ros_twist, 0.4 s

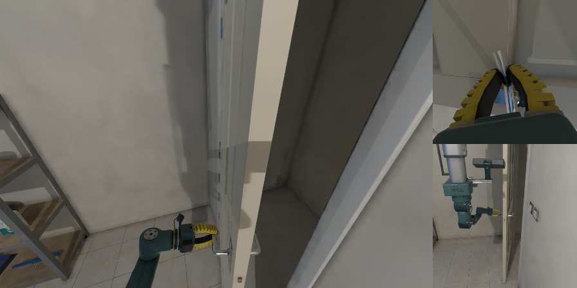R 318 424 1005, 98 -3 -20, 20 23 95, 13. Base. Camera 225 88 1574, 25 86 -45, 96 -28 0

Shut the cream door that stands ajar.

twist: {linear: {x: 0.204, y: -0.066, z: -0.030}, angular: {x: -0.45, y: 0.06, z: 0.33}}
gripper: {position: 0.005}
cmd_vel: {linear: {x: 0.000, y: 0.000}, angular: {z: 0.000}}
